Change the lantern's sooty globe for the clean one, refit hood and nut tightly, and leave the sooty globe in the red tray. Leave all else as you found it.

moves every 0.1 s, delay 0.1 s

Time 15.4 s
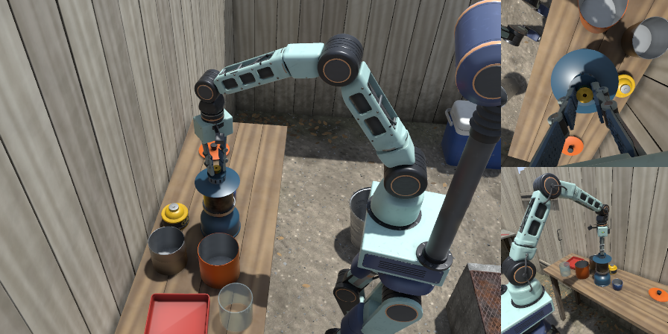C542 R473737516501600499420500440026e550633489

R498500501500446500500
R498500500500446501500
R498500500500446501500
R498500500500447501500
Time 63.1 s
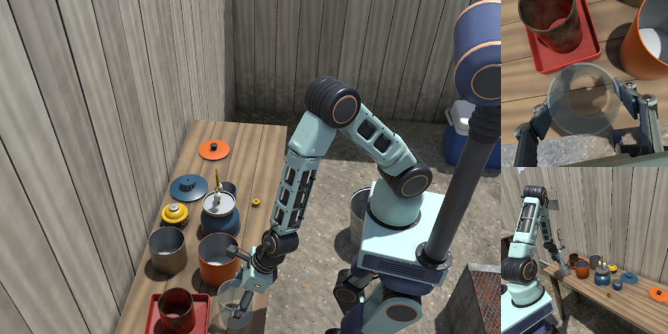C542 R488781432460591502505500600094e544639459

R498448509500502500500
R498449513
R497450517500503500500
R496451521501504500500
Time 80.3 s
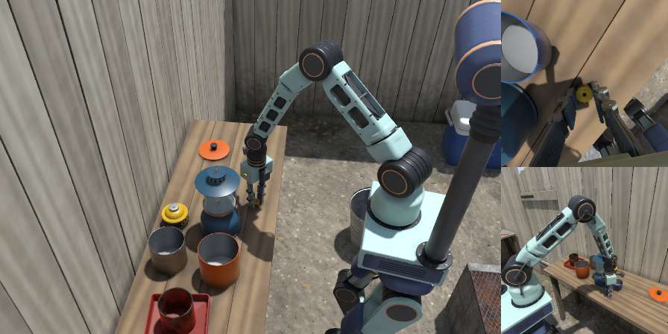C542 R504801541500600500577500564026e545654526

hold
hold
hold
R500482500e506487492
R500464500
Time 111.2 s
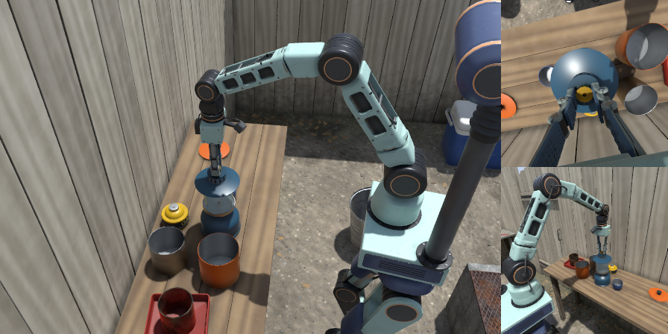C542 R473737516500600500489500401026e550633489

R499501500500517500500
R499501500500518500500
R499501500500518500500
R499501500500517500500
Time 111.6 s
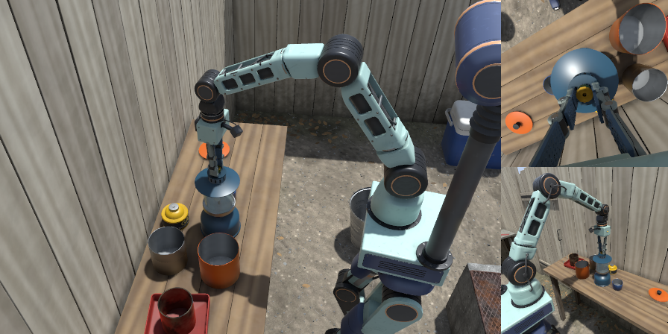C542 R473737516500600500463500407026e549633488

R499501500500517500500
R499501500500518500500
R499501500500518500500
R499501500500517500500
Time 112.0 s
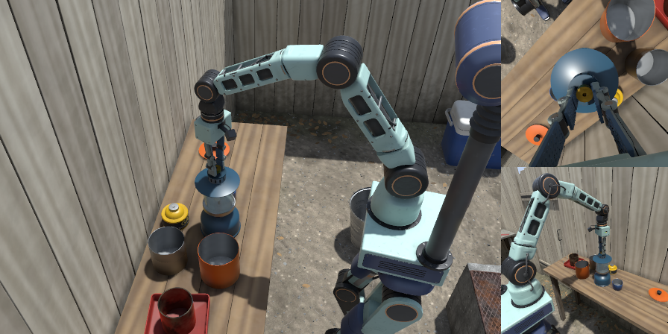C542 R473737516501600500440501420026e549633487

R499501500500520500500
R499501500499532500500
R499501500499545500500
R500501500500552500500e496502486
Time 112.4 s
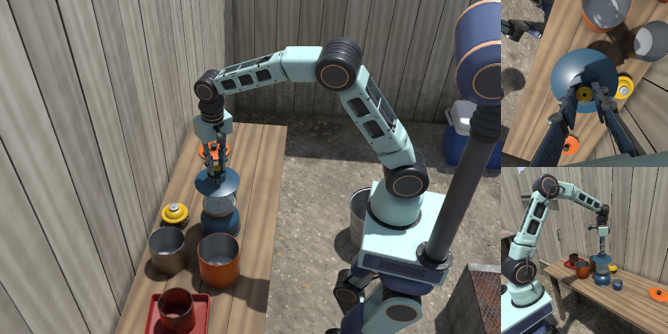C542 R473737516501600500413500451026e548634485

R500501500500554500500
R500501500500553500500
R500501500500553500500
R500501500500553500500
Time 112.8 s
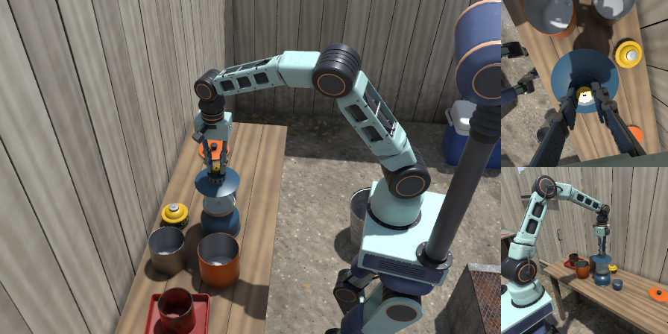C542 R473737516500600499404500529026e546635480

R500501500500550500500
R500501500500531500500
R500501500500511500510
hold
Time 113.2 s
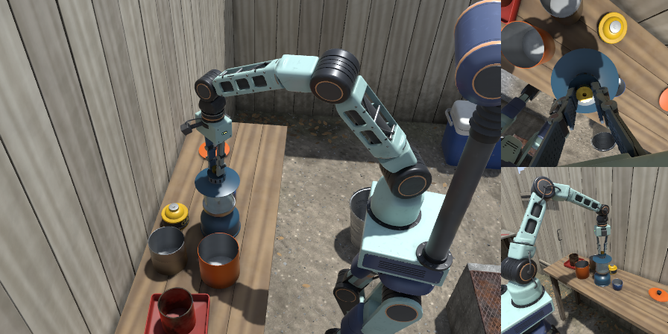C542 R473737516500600499436500577026e545636476

hold
hold
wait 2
R500500500500478500500
R500500500501456500500
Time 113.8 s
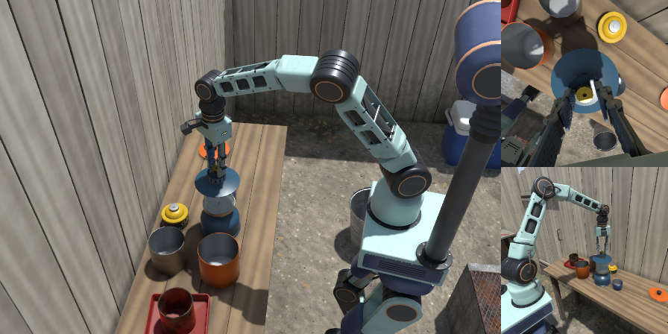C542 R473737516500600499436500577036e545636475

R500499500501447500500
R500500500500447500500
R500500500500447500500
R500500500500446500500
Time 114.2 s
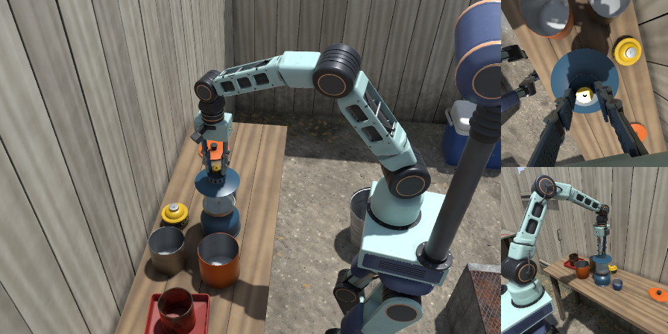C542 R473737516500600500401500515036e546634480

R500499500500446500500
R500499501500447500500
R500500501500446500500
R500500500500447500500
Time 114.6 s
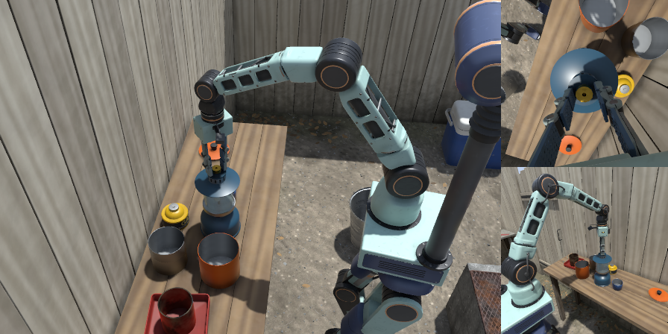C542 R473737516500600500421500439036e548634485

R500500500500446500500
R500500500500446500500
R500500500500446500500
R500499500500447500500
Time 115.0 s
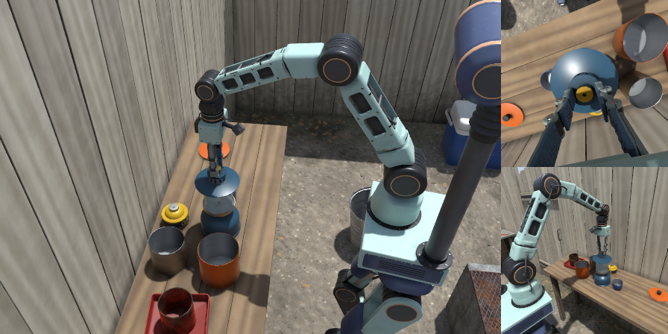C542 R473737516500600500489500401036e550633489

R500500500500447500500
R500500500500446500500
R500500500500447500500
R500500500500447500500
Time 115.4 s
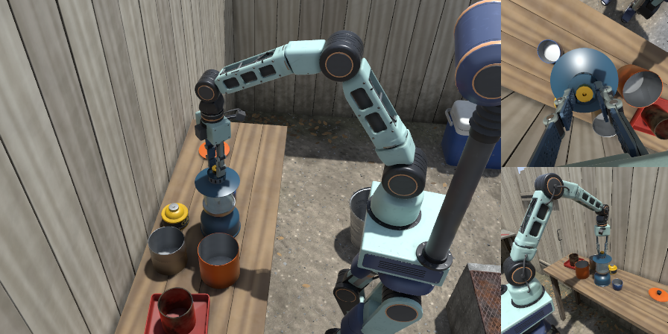C542 R473737516500600500564500423036e551633494

R500500500500446500500
R500500500500446500500
R500500500500446500500
R500500500500448500500
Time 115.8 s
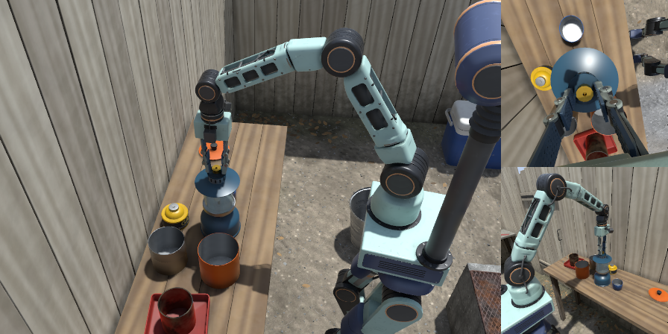C542 R473737516500600500600500494036e552634499

R500501500500447500500
R500501500500446500500e503501508
R500500500500447500500
R500500500500451500500
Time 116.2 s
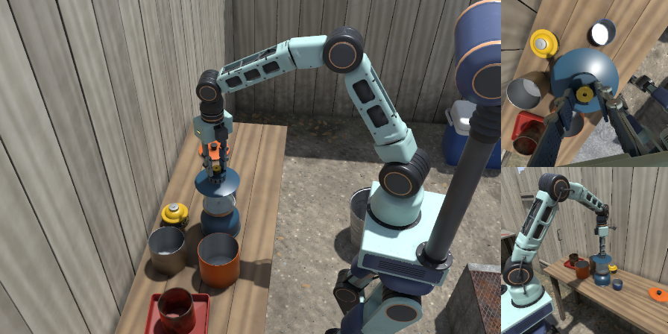C542 R473737516500600500574500568036e553634503

R500500501500469500500
hold
hold
R500500499500500500481
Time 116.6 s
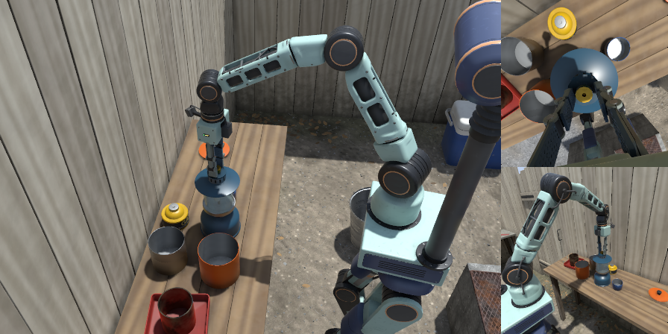C542 R473737516500600500534500594036e554635506

R500500500
hold
hold
hold
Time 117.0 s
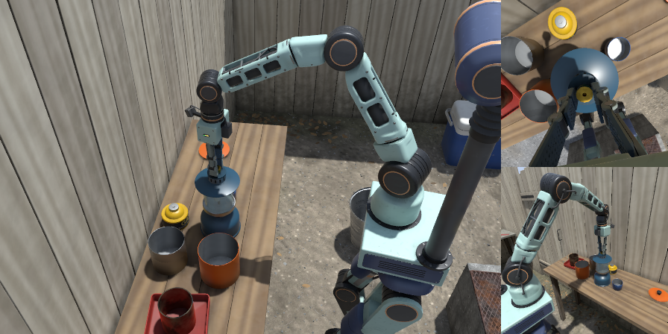C542 R473737516500600500534500594027e554635506

hold
hold
hold
R500500500500522500500
R500501500500543500500
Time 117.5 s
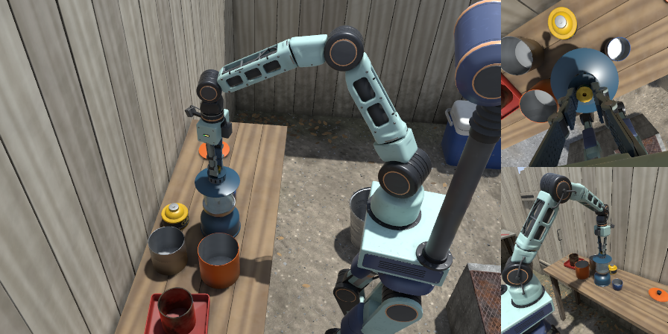C542 R473737516500600500534500594026e554635506

R500502500500551501500
R500502500500551501500
R500503500499550500500
R500503500499551500500
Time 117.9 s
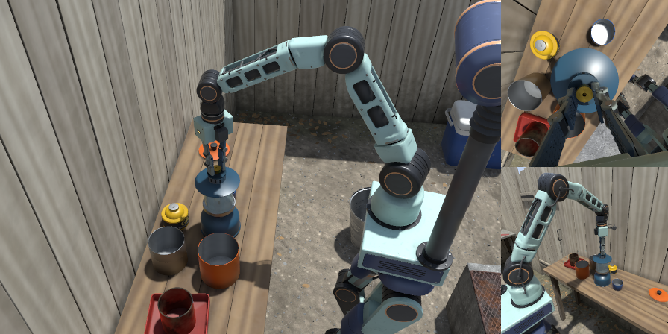C542 R473737516500600501586500550026e553634501

R500504500500551500500
R500505500500552500500
R500505500500551500500
R500505500500551500500
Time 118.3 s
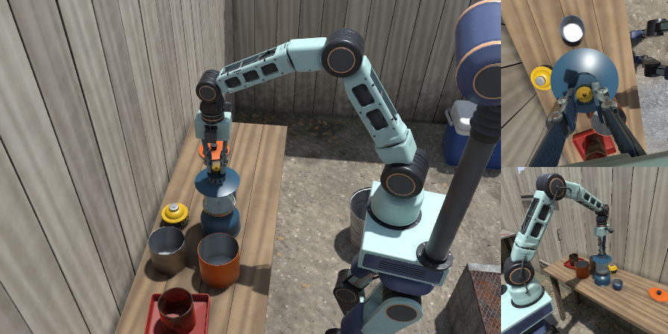C542 R473737516500600500597500476026e552633497

R500505500500551500500
R499505500500550500500
R499505500500551500500
R499505500500552500500
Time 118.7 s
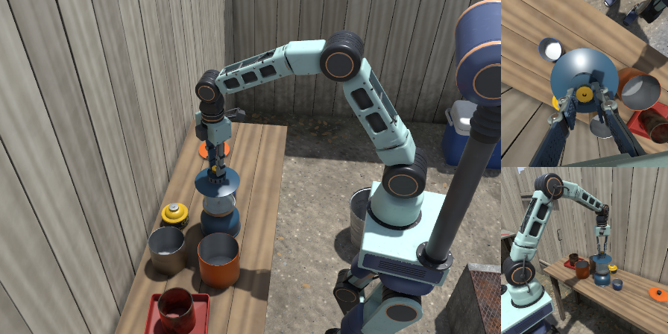C542 R473737516500600500554500416026e551633493

R499505500500551500500
R499505500500551500500
R499505500500551500500
R499505500499549500500
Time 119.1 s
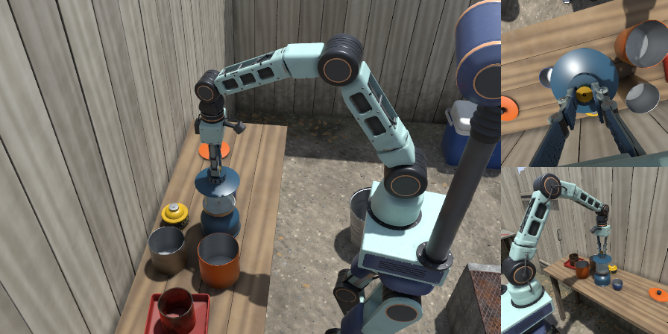C542 R473737516500600500479500402026e549633489

R499505500499540500500
R499505500500532500500
R499505500500527500500
R499505500500526500500
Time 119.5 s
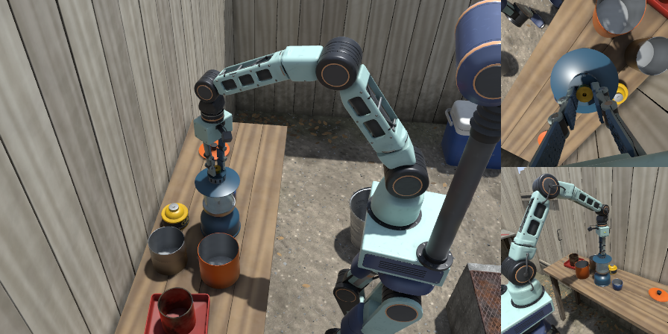C542 R473737516500600500426500432026e548634485

R499505500500526500500
R499505500500526500500
R500505500500526500500e497502491
R500505500500526500500
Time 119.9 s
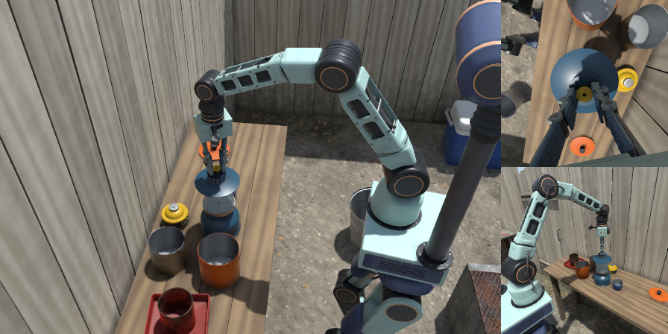C542 R473737516500600500406500466026e547634483

R500505500500526500500
R500505500500525500500
R500505500500519500500
R500505500500513500500
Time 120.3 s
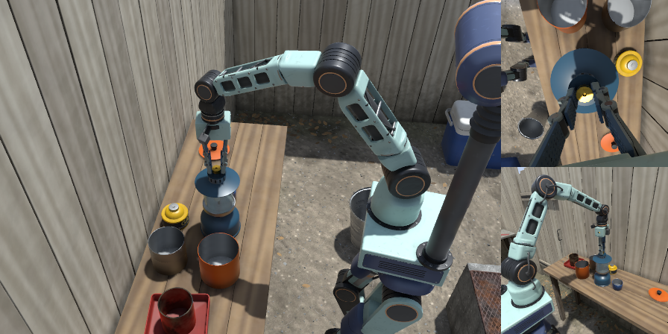C542 R473737516500600500400500504026e546635480

R499501500500500500500
hold
hold
R500500500500498500500
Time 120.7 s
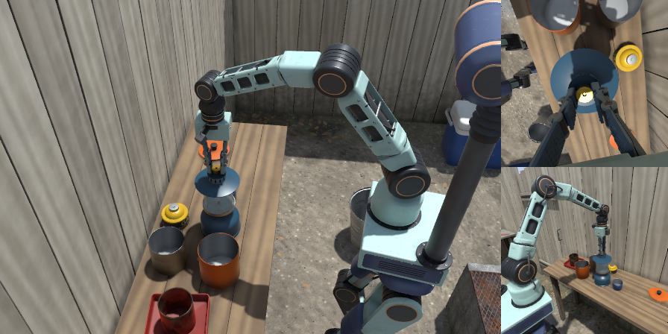C542 R473737516500600500401500510026e546635480

hold
R500500500500499500524
hold
hold
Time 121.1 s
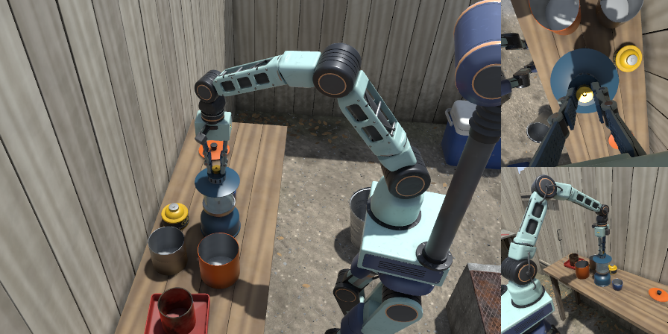C542 R473737516500600500400500510027e546635480

hold
hold
hold
hold
R500489500
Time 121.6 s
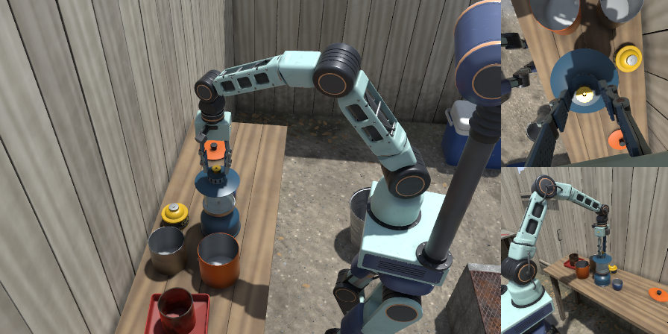C542 R473737516500600500400500509050e546635480

R500472500500500500540
R509462498501500504500
R523462494502500508500
R534470490503500512500
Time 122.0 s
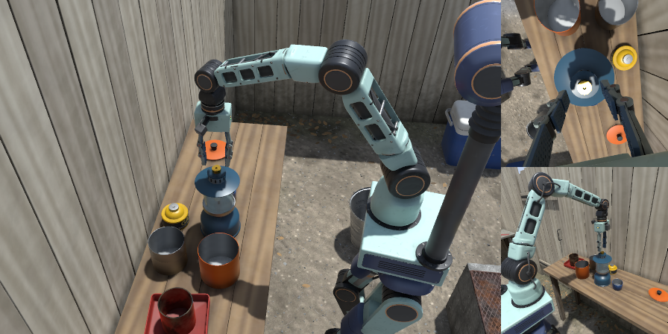C542 R474728516498600501400498509063e552631479

R538481489504500513500
R536490490504500513500
R532493491504500511500
R526495492503500509500
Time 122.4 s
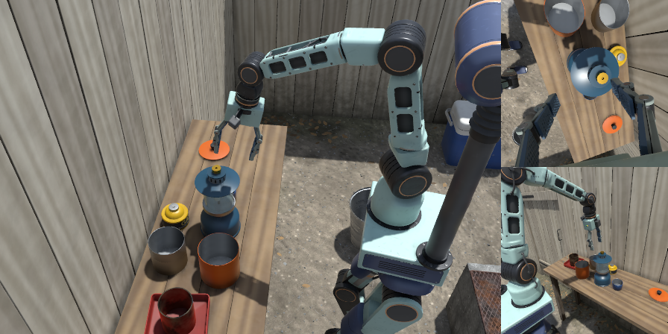C542 R489718511478597507403477508090e582619479

R520496493502500507500
R512498496501500504500
R505499499
hold
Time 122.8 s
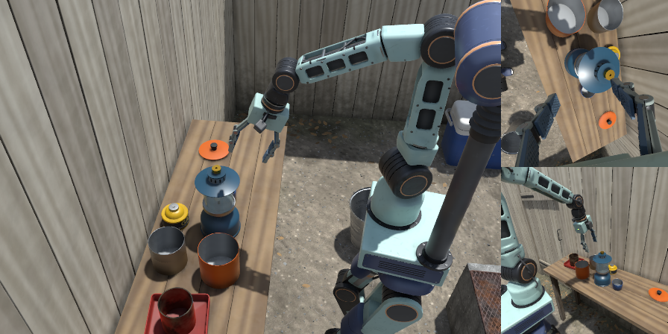C542 R498716508467594510406466507090e601618481

hold
R500500500
hold
hold
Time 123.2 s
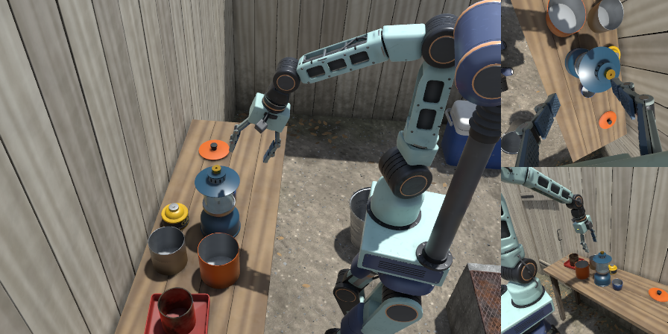C542 R498716508467594510406466507090e601618481

hold
hold
hold
hold
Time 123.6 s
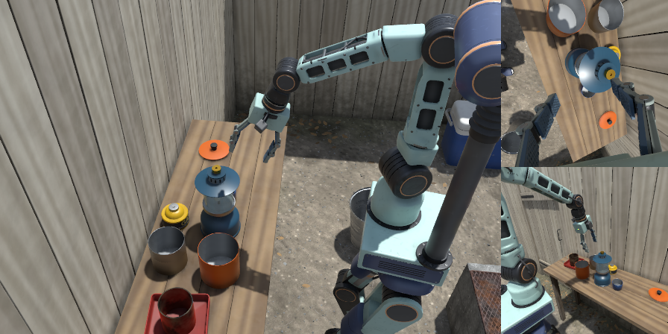C542 R498716508467594510406466507090e601618481

hold
hold
hold
hold
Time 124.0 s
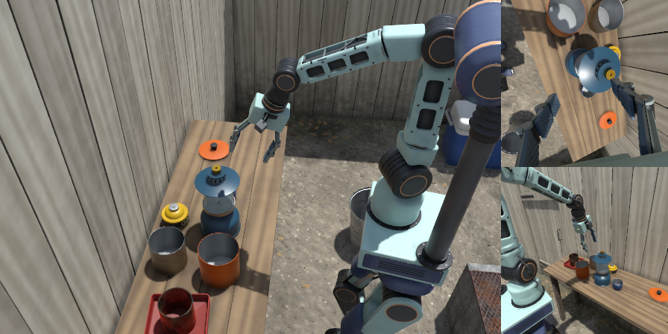C542 R498716508467594510406466507090e601618481

done
